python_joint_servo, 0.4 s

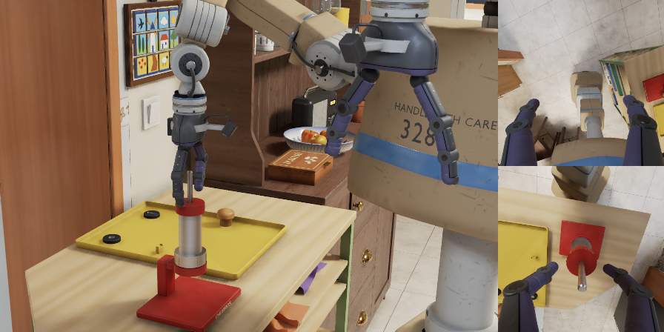R joints -12 119 9 134 -66 16 116, 249 -434 234, 0 0 -100, 89 45 0, 70, tips 0 -44 146, 0 43 147. L joints 150 -12 -141 72 -40 74 -89, 404 68 434, 0 0 -100, 0 -100 0, 126, tips 0 75 146, 0 -74 147. Torso joints 639. Base. Camera 1030 451 633, -70 -66 -28, -69 72 2
right.servo_j([-0.217, 2.076, 0.155, 2.330, -1.156, 0.286, 2.023])
right.gripper.move(0.070)
right.move_thumb(0.000, -0.044, 0.146)
right.move_index(0.000, 0.043, 0.147)
left.servo_j([2.620, -0.212, -2.456, 1.251, -0.697, 1.292, -1.555])
left.gripper.move(0.126)
left.move_thumb(0.000, 0.075, 0.146)
left.move_index(0.000, -0.074, 0.147)
torso.move(0.639)
base.move(0.000, 0.000, 0.000)

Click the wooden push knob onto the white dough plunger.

right.servo_j([0.167, 2.206, -0.031, 2.313, -1.219, 0.546, 2.051])
right.gripper.move(0.073)
right.move_thumb(0.000, -0.045, 0.146)
right.move_index(0.000, 0.045, 0.147)
left.servo_j([2.620, -0.214, -2.456, 1.249, -0.697, 1.293, -1.554])
